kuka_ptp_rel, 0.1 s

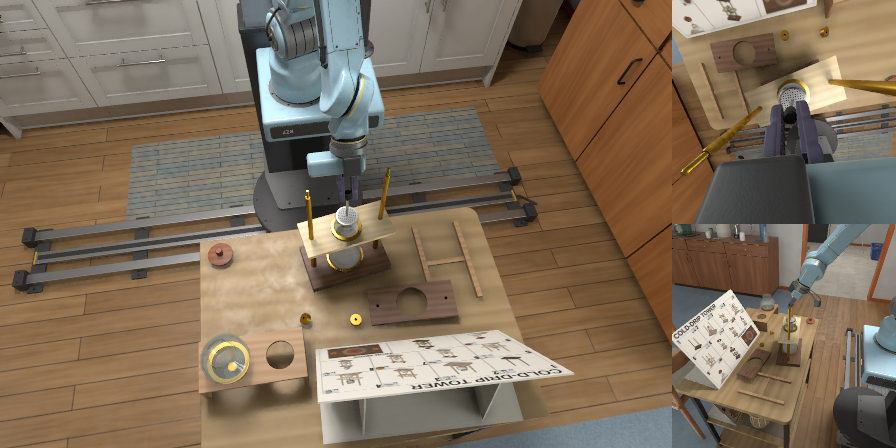R joints -19 17 -12 125 -5 13 7, 526 58 1015, 45 0 -89, -1 -100 0, 13. Torso joints 530. Base. Camera 1001 -48 1742, -49 8 -87, 15 99 0

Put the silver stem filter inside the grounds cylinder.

PTP_REL {A1 0.35, A2 0.41, A3 0.27, A4 0.20, A5 0.29, A6 -0.72, A7 0.03}
GRIP(7.4)
